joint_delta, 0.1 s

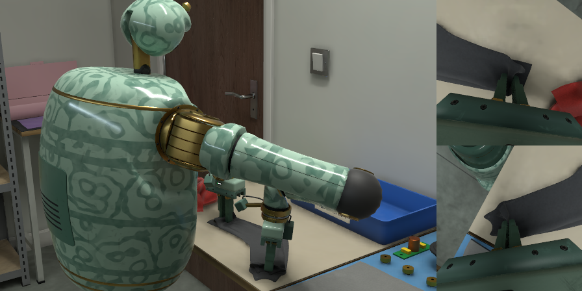R joints 79 54 -103 136 -142 90 -78, 298 -184 820, -7 7 -99, 68 73 0, 3. L joints 86 34 -105 120 -138 91 -103, 373 113 819, 1 0 -100, -23 97 0, 12. Torso joints 295. Base. Camera -488 -1200 1491, 52 81 -28, 84 -54 -2

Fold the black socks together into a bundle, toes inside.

R499513497510496498498521 L493516508509493508490510 B500500500
